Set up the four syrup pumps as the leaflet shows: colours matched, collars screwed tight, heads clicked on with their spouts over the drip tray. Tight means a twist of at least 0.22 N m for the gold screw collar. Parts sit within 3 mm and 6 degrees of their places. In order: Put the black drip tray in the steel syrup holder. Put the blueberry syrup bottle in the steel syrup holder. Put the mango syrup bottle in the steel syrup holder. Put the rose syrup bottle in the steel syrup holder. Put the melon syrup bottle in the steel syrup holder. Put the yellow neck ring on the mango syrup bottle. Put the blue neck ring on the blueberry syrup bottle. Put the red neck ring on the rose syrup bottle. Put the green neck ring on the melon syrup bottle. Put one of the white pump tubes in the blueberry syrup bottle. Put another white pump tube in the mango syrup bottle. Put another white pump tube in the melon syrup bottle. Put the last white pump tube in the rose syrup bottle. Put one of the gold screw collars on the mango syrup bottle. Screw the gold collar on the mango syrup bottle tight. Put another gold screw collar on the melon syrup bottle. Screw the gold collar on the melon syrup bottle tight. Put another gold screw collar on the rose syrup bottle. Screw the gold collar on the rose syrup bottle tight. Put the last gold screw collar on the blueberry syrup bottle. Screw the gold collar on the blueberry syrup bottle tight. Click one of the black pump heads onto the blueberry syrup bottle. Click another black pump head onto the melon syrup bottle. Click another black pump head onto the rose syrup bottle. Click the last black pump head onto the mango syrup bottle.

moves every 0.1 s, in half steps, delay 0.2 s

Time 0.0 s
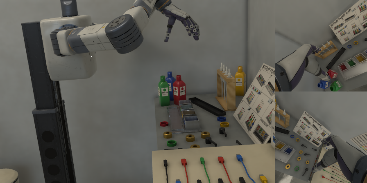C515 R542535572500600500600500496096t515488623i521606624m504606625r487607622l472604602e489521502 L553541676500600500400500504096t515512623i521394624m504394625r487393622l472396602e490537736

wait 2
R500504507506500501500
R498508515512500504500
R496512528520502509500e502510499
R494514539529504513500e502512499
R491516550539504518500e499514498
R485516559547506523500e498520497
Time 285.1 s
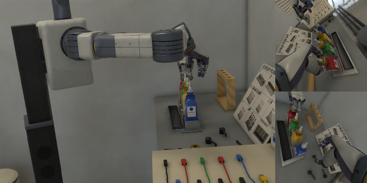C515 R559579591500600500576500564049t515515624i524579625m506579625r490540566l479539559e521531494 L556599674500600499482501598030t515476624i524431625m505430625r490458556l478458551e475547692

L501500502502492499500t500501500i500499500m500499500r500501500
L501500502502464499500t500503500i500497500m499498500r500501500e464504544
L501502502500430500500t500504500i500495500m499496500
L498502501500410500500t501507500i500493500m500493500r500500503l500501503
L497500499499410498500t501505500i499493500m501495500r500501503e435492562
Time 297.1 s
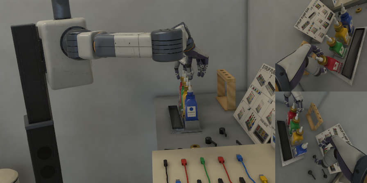C515 R558579591500600500576500565049t515515624i524579625m506579625r490540566l479539559e521531494 L556600675500600501424500565047t516484624i524421625m506422625r490460560l478460554e459545709

L500498500500422500500r500500502l500500502
L500500500500418500500r500500502
L502500499500410500500r500500502
L502500499500400500500r500500502
L502500499500396500500
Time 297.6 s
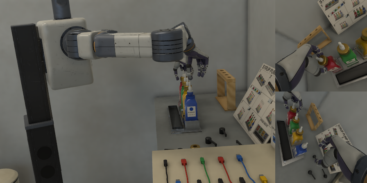C515 R559579591500600500576500564049t515515624i524579625m506579625r490540566l479539559e521531494 L556600675500600501400500494046t515484624i524422625m506423625r490460564l479461559e458541711

L502502499501394502500e562506440
L500502500501394502500
L500500500501394502500
L499500498501394502500
L499502498501394502500e562510403
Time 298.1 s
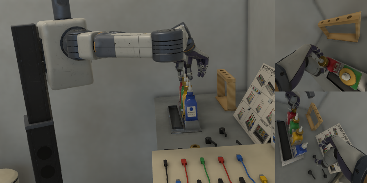C515 R559579591500600500576500564049t515515624i524579625m506579625r490540566l479539559e521531494 L556600675501600500445501417046t515484624i524422625m506423625r490460566l478461559e471544698

L499502498499400503500
L499502498499406503500
L499502498499428503500
L498500497501462502500
L497500499
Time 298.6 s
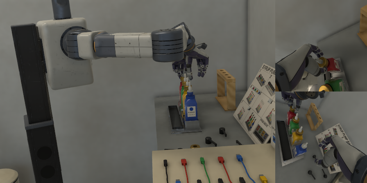C515 R559579591500600500576500564049t515515624i524579625m506579625r490540566l479539559e521531494 L557599675501600500525500403046t515484624i524422625m506423625r490460566l478461559e485546674

hold
hold
L500500500498504501500t500490500i500510500m500510500
L502500499498512501500t500488500i500511500m500511500
L500500500500542500500t500493500i500511500m500510500e481500552
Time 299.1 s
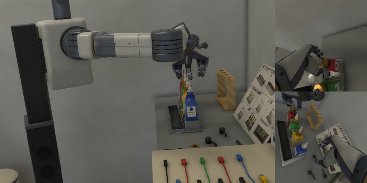C515 R559579591500600500576500565049t515515624i524579625m506579625r490540566l479539559e521531494 L556600675500600501548501412046t515484624i524422625m506423625r490460566l478461559e488546668

L499500503500576500500t500496499i500498500m500498499
L498502504500594500500t501484496i499502499m500503498r500500497l501499498
L498502501500602500500t502473492i498507498m499507496e447492597
L500502500500604500500t501476492i499509497m499510496r500500497l501500497
L500500500498606501500t500474492i499514496m500515495r500500497l500500498
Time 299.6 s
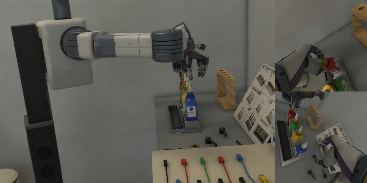C515 R559579591500600500576500564049t515515624i524579625m506579625r490540566l479539559e521531494 L556600674499600501511501401034t516479625i524430625m506430625r490460566l479461559e481546683

L499500503498604501500l500500498e434488579
L499500503499604498500r500500497l500500498
L498500501499604498500t499474492i498513497r500500497l501499498
L498500501497604499500e445490548
L501500502497596499500i498512497r500499497l500499498e458482535
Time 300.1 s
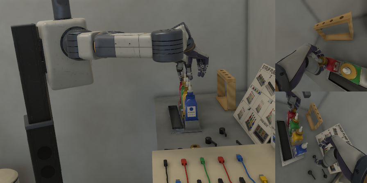C515 R559579591500600500576500565049t515515624i524579625m506579625r490540566l479539559e521531494 L556600674499600501420500440030t517475624i524431625m507430624r490460561l479460555e466543703

L502500503499584498500
L502500503499580498500
L502500503497578499500r499499499l500499498
L502500503498574501500
L502500503500576500500
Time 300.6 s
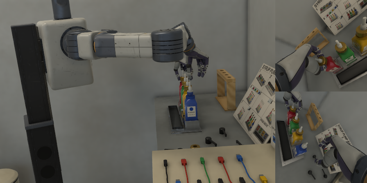C515 R559579591500600500576500564049t515515624i524579625m506579625r490540566l479539559e521531494 L556600674500600501402500519030t516475624i523431625m507430624r490459557l479459552e457541711

L502500503500582500500i499512497r500498499
L502500503498586501500
L503500501498588501500
L503500501498590501500
L502500499498568501500
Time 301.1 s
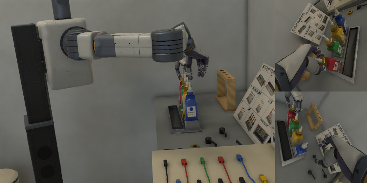C515 R559579591500600500576500564049t515515624i524579625m506579625r490540566l479539559e521531494 L556600675501600501439500579030t516476624i524431625m507430624r490457556l478458551e463547705

L501500497498532501500
hold
Lt498478494i499510498m499512497
Lt498482495i499507498m499510497
Lt498487497i499506499m500508498
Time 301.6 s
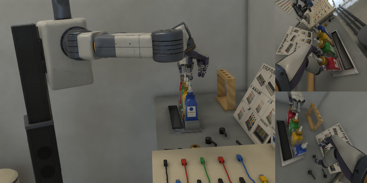C515 R559579591500600500576500565049t515515624i524579625m506579625r490540566l479539559e521531494 L556600674501600499481501598030t516476624i524431625m507429625r490457556l478458551e475546692

L500500500501498502500t500495499i499502499m500503499
L501500502501488502500t501501500i500499500m500499500
L501500502500456500500t501503500i500497500m500497500
L499500503500424500500t501504500i500495500m500495500e430504577
L497500502500412500500t500507500i500493500m500493500r500502504l500502504
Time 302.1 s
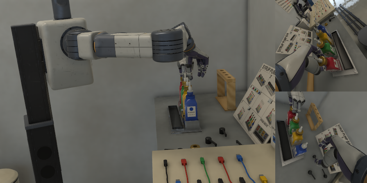C515 R559579591500600500576500564049t515515624i524579625m506579625r490540566l479539559e521531494 L556600674500600500478500597033t515477624i524430625m506428625r490457556l478458551e474546693

L497500499499414498500t500505500i499493500m500497500r500501503l500501503
L501500497499416498500t499503500i499495500r500502507l501502506
L501500497499422498500i500499500m500501500r500501504l500500503
L501500497499424498500i500502500r500500504l500500503
L499500498500424500500r500500502l500500502
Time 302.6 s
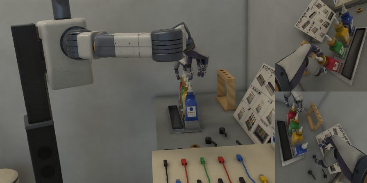C515 R558579591500600500576500565049t515515624i524579625m506579625r490540566l479539559e521531494 L556600675500600500423500564046t516484624i524422625m506422625r490458559l478460554e459545709

L500498500500422500500r500500502
L502500499500418500500r500500502
L502500499500408500500r500500502l501500501
L502500499500400500500r500501501
L502500499500394500500r500501501
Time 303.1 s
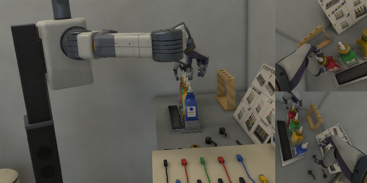C515 R559579591500600500576500564049t515515624i524579625m506579625r490540566l479539559e521531494 L556600675500600500400500492046t515484624i524423625m506423625r490459565l478460558e458541710

L502502499501394502500l500501501e564508436
L500502500501394502500
L500500500501394502500
L499502498501394502500e564512410
L499500498499396503500
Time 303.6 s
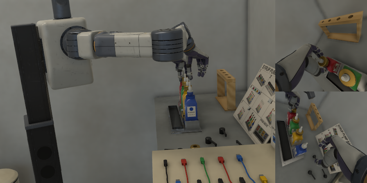C515 R559579591500600500576500564049t515515624i524579625m506579625r490540566l479539559e521531494 L556600675501600500439500421046t515484624i524423625m506423625r490460566l479461559e471544697

L499500498500402504500
L499502498499408503500
L498502497501432502500
L496502498501466502500
hold
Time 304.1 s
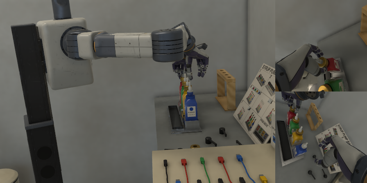C515 R559579591500600500576500564049t515515624i524579625m506579625r490540566l479539559e521531494 L557600675500600500534500406046t515484624i524423625m506423625r490460566l479461560e486546673

hold
hold
L500500500500504500500t500488500i500511500m500512500
L502500499500512500500
L501500502500542500500t500496500i500504500m500504500e481498552
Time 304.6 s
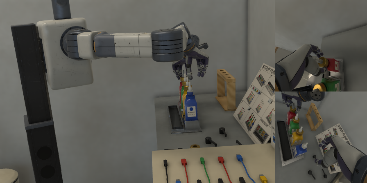C515 R559579591500600500576500565049t515515624i524579625m506579625r490540566l479539559e521531494 L556600675499600501548501412046t515484624i524423625m506423625r490460566l479461560e488546668

L499500503500576500500t500495499i500498500m500498499r500500499l500499499
L498502504498596501500t501483495i499503498m500502497r500500497l501500498
L498502501498602501500t502474492i499509498m499509496l501500497e445490598
L498500501500602500500t501477493i499509498m499511496r500500497l501500497
L498500501500604500500t501475492i499514497m499516495r500500497
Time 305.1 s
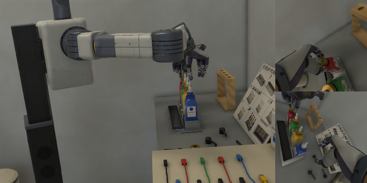C515 R559579591500600500576500564049t515515624i524579625m506579625r490540566l479539559e521531494 L556600674499600501501501400033t516477624i524429625m506428625r490460565l479461559e481546683

L499500503500606500500r500500497l501500498
L499500503497606499500t500475492r500500497l500500498e435490569
L498500501497606499500m500514496r500500497l500500498
L501500502499604498500e444488549
L501500502499596498500r500499497l500499498e460484534
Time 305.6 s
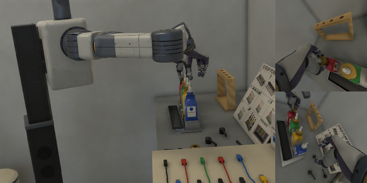C515 R559579591500600500576500565049t515515624i524579625m506579625r490540566l479539559e521531494 L556600674499600501420500440030t517475624i524431625m505430624r490460561l479461555e466543703

L502500503499586498500
L502500503499578498500
L502500503497576499500t499474491i498512497r499499499l500499499
L502500503498576501500
L502500503500576500500
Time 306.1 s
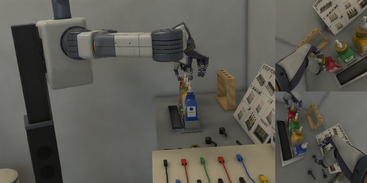C515 R559579591500600500576500564049t515515624i524579625m506579625r490540566l479539559e521531494 L556600674501600501402500519030t517475624i524431625m506430625r490459557l479460552e457541711

L503500501500580500500t499474491r500498499l500499499
L503500501498584501500e548536452
L501500502498586501500
L501502502498588501500
L501500502500572500500
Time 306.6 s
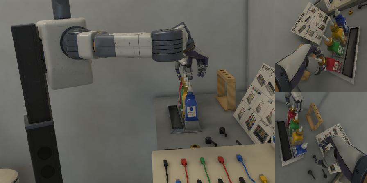C515 R559579591500600500576500564049t515515624i524579625m506579625r490540566l479539559e521531494 L556600674501600501438500579030t516475624i523431625m505430625r490457556l478458551e463547705

L502500499501536502500t498474492
L500500500501510502500
Lt498478493i499511498m501513496
Lt498483495i499508498m501510497
Lt500491498i500504499m500505498
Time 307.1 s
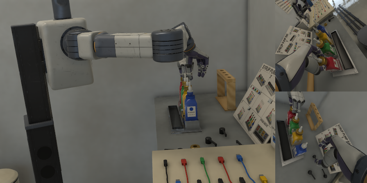C515 R559579591500600500576500564049t515515624i524579625m506579625r490540566l479539559e521531494 L556600674501600499481501598030t514475624i523431625m505429625r490457556l478458551e475547692

L503500501500496500500t501500500i499500500m499500500
L501500502501474502500t501502500i500497500m499498500
L501500502501440502500t501503500i500495500m499496500
L498500501500416500500t501507500i500492500m500493500r500501502l500501501e424508578
L498500501499410498500i500492500m500495500r500503503l501503503
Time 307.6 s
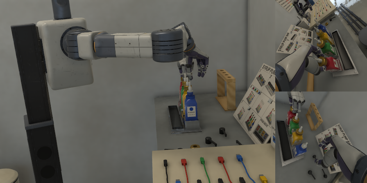C515 R559579591500600500576500564049t515515624i524579625m506579625r490540566l479539559e521531494 L556600674500600500474500597034t514478624i523430625m506428625r490457556l478458551e473548694

L497500499499412498500t500504500m501498500r500502506l500501504
L500500496499416498500t500501500i500500501r500501504l501501503
L501498497499422498500i500502500l501500506
L502498499500422500500r500500502
L500500500500420500500r500500502
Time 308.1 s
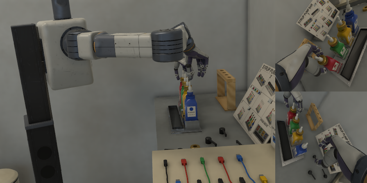C515 R559579591500600500576500565049t515515624i524579625m506579625r490540566l479539559e521531494 L556601675500600500414500552047t515484624i524420625m506422625r490460561l478460554e458547709

L500500500500420500500r500500502
L502500499500414500500r500500502
L502502499500402500500r500500502
L502502499500396500500r500500502
L502500499500392500500
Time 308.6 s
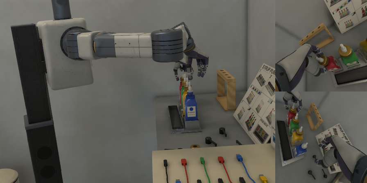C515 R559579591500600500576500564049t515515624i524579625m506579625r490540566l479539559e521531494 L556600675500600500402500482046t515484624i524423625m506423625r490459564l479460559e458545709

L500500500501392502500
L499502498501392502500e570506419
L499502498501390502500
L499500498502390503500
L499502498500396504500
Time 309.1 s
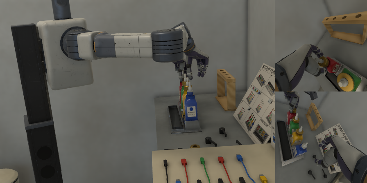C515 R559579591500600500576500564049t515515624i524579625m506579625r490540566l479539559e521531494 L556600675501600500458500409046t515484624i524423625m506423625r490460566l479460559e473549694

L499502498499408503500
L496502498499418503500
L496502498499438503500e533472421
L498502497501470502500
L500498500
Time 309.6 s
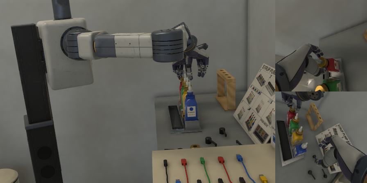C515 R559579591500600500576500564049t515515624i524579625m506579625r490540566l479539559e521531494 L557600675500600500543500410046t515484624i524423625m506423625r490460566l479460559e487549669

hold
L499500503
hold
Lt500494500i500505500m500506500
L500500500500504500500t500488500i500511500m500512500
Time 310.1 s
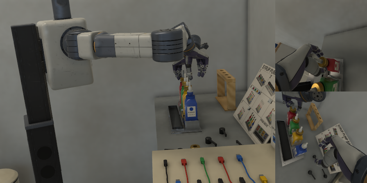C515 R559579591500600500576500565049t515515624i524579625m506579625r490540566l479539559e521531494 L556600675499600501555501416046t515484624i524423625m506423625r490460566l479460559e489546664

L500500500500512500500i500511500
L501500502500538500500t501496499i500499500m500499499
L500502500500566500500t501487497i499500499m500500498r500500497l500500498
L498502501498586501500t502478494i499505498m500505497
L498500504498598501500t501477493i499509498m499510497r500500497l501500497
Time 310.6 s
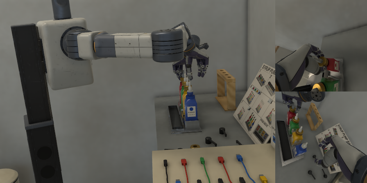C515 R559579591500600500576500564049t515515624i524579625m506579625r490540566l479539559e521531494 L557600674499600501544501410034t515479625i524430626m506430626r490460566l479460559e487547668

L499500503499608498500i499510497m499510496r500500497e443494601
L498500501499608498500t500475492i499515496m500515495l501500498
L498500501498608501500t500476493i499515497r500500497l500500498
L498500501500608500500m500515496r500500497l500500498e434488576
L500500500500610500500t500475492i498513497l500500498
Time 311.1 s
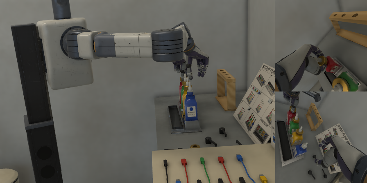C515 R559579591500600500576500565049t515515624i524579625m506579625r490540566l479539559e521531494 L556601674500600501459501409030t516475624i524429625m505429624r490460561l479460556e474548693

L500500500497610499500m500513496r500499497l500499498
L501500502497604499500e454482543
L499500503499592498500t496474491l500499498
L501500502499584498500e482484516
R500500500 L500500500500472500500t489475492r499499499e507504493
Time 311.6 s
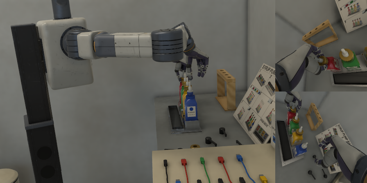C515 R559579591500600500576500564049t515515624i524579625m506579625r490540566l479539559e521531494 L556601674500600501402500483029t522475624i524430625m506431625r490459557l479459553e459544709

hold
Lt488477492m500514495r499499499l500499499
hold
Lt496476492i499509498r500499499
L500500504t497475491m500517494
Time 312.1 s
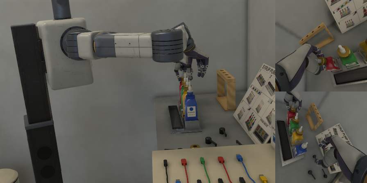C515 R559579591500600500576500564049t515515624i524579625m506579625r490540566l479539559e521531494 L556601674500600501401500486028t516474624i524433625m506428625r490458556l478459551e458544709

L500500504500512500500t497474491i498510497r500499500
L500500504500528500500
L500500504500534500500t496474491
L500500504500530500500
L499500503500522500500t492473490
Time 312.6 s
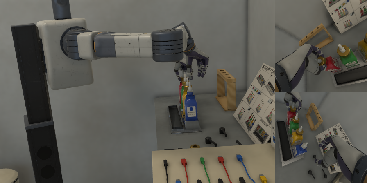C515 R559579591500600500576500564049t515515624i524579625m506579625r490540566l479539559e521531494 L556601674500600501400500495028t517474624i524433625m505429625r490457556l478458551e458544710

L500500500500496500500
Lt489474490i499511497
hold
hold
Lt489474490
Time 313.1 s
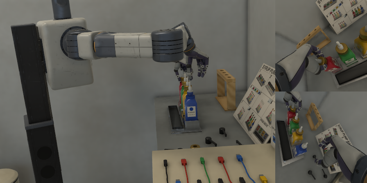C515 R559579591500600500576500564049t515515624i524579625m506579625r490540566l479539559e521531494 L556601674500600501400500503028t519474624i523432625m505429625r490457556l478458551e457544710

R499504498500498500500t500494500i500506500m500506500 Lt495481494i499508498m501513496
R495524480500490500500t500493500i500508500m500507500 Lt497493499i500503500m501505499
R489546460500480500500 Lt500501500i500499500m500499500
R486566440500470500500i500503500 L500498500t499503500i500497500m500497500
R484578430500464500500 L500498500t499505500i500495500m500495500
R481586425500462500500 L500496500t497511500i499490500m500491500r500502504l500502504
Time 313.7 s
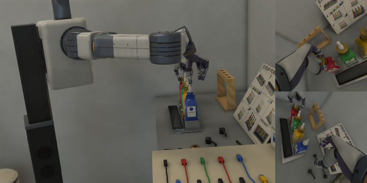C515 R558584587500600500571500570062t515509624i524586625m506585625r490540566l479539559e518533489 L556601674500600501400500503030t520475624i525432625m505429625r490457556l478458551e457544710

R481586425500462500500 L500492500t496509500i499489500m501493500r500501504l500501503
R482584426500462500500 L500470500i499493500m501498500r500502507l501502506
R482584426500460500500 L500446500t498501500i500499500l501500503
R483582428500460500500 L500420500r500500504l500500503
R485576434500462500500 L500408500r500500502l500500502
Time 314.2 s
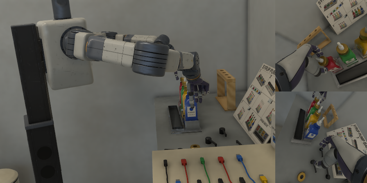C515 R553603570500600500548500588064t515508624i524586625m506586625r490540566l479539559e506538475 L556599674500600501400500503050t517485624i524420625m505419626r490459559l478459554e457543711

R486570443500462500500 L500402500498500501500r500500502e502452503
R487564449500464500500 L500404500e501454502
R489562460500472500500 L501418502498500501500r500500502l501500501e503458501
R492558468500482500500e503514505 L500440500
R495538480 L500466500l500501501
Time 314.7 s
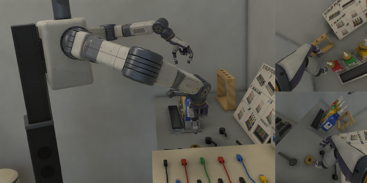C515 R549625551500600500512500599064t515508624i524586625m506586625r490540566l479539559e501542471 L556574674500600501400500503049t516485624i524421625m506421626r490459565l478460558e457533712

Ll500501501
R500502500
hold
hold
hold
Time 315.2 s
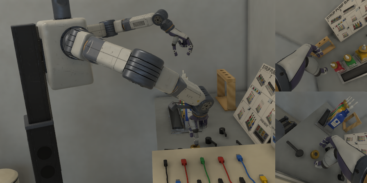C515 R547633547500600500504500600064t515508624i524586625m506586625r490540566l479539559e501544472 L556566674500600500400500503049t516485624i524421625m506421626r490459566l479461560e458528712

R498522501t500512500i500488500m500488500
R498544501
R498548501t500512500i500489500m500488500
R500536500t500510500i500488500m500488500
R500520500t500509500i500495500m500494500
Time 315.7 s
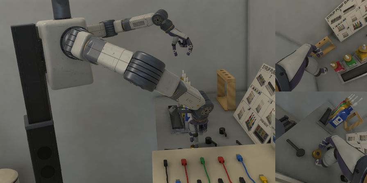C515 R547639547500600500504500600043t515518625i524576626m506576626r490540566l479539559e502546473 L556566674500600500400500503049t516485624i524421625m506421626r490459566l479461560e458528712

Rt500503500i500494500m500494500
Rt501503499i500498499m500498499
Rt501508498i499495499m500496498r500500498l500500498
Rt502515496i499493498m500494497r500500497
R500502500l501500497
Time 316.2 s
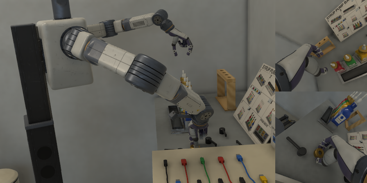C515 R547642547500600500504500600033t515521625i524570626m506569626r490540566l479539559e503548475 L556566674500600500400500503049t516485624i524421625m506421626r490459566l479461560e458528712

Rt501515497i499491498m500492498r500500497
Rr500500497l501501498
Rm500493498l500500498
Rr500500497l500500498
hold
Rr500500497l500501498
